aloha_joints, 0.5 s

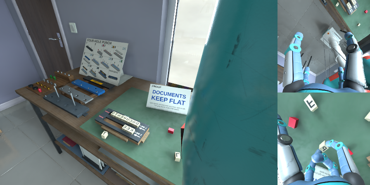R joints -42 61 -8 111 48 -55 12, 102 -515 62, 1 -1 -100, 100 1 1, 73, tips 0 -104 100, 16 0 124, 0 -17 79, -16 0 124. L joints 103 16 -68 89 -78 95 4, 347 -67 478, 0 0 -100, 0 -100 0, 126, tips 0 73 123, 73 0 123, 0 -73 123, -73 0 123. Torso joints 650. Base. Head -60 32. Camera 120 -78 466, 42 -73 -53, -87 -50 0
[1.804, 0.287, -1.182, 1.546, -1.354, 1.653, 0.075, 1.00, 0.000, 0.073, 0.123, 0.073, 0.000, 0.123, 0.000, -0.073, 0.123, -0.073, 0.000, 0.123, -0.733, 1.063, -0.134, 1.934, 0.831, -0.958, 0.208, 0.58, 0.000, -0.104, 0.100, 0.016, 0.000, 0.124, 0.000, -0.017, 0.079, -0.016, 0.000, 0.124, 0.650, 0.000, 0.000, 0.000, -1.048, 0.560]

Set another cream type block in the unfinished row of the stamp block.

[1.804, 0.287, -1.182, 1.545, -1.353, 1.653, 0.075, 1.00, 0.000, 0.073, 0.123, 0.073, 0.000, 0.123, 0.000, -0.073, 0.123, -0.073, 0.000, 0.123, -0.320, 1.240, -0.485, 1.969, 0.891, -1.021, -0.523, 0.58, 0.000, -0.104, 0.101, 0.009, 0.000, 0.121, 0.000, -0.017, 0.080, -0.009, 0.000, 0.121, 0.650, 0.000, 0.000, 0.000, -1.047, 0.560]
